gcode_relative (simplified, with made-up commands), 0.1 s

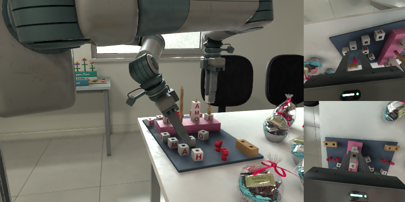R 686 14 930, 0 -1 -100, -33 -94 1, 28. L 450 -110 856, 48 -17 -86, 33 94 0, 36. Base. Camera 20 -628 1151, 50 83 -26, 86 -51 0

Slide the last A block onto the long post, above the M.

T1 G91 G1 X0.0 Y0.0 Z0.0 A0.0 B0.0 C0.0 S1.2
T2 G91 G1 X-0.3 Y0.5 Z0.0
